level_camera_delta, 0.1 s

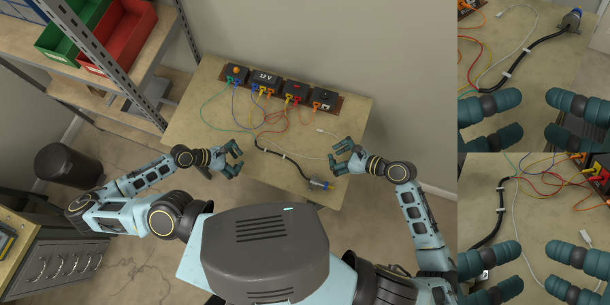R 238 908 277, -71 54 46, 54 1 84, 18, tips 19 -17 109, 19 17 109, -19 17 109, -19 -17 109. L -66 900 261, 82 57 8, 9 0 -100, 18, tips 19 17 109, 19 -17 109, -19 -17 109, -19 17 109. Base. Camera 983, -12 94 31, 99 13 0

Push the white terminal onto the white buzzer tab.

R491503567501487501500t500500500i500500500m500499500r500500500 L500500500500500500499t500500500i500500500m500501500r500499500 B500500500
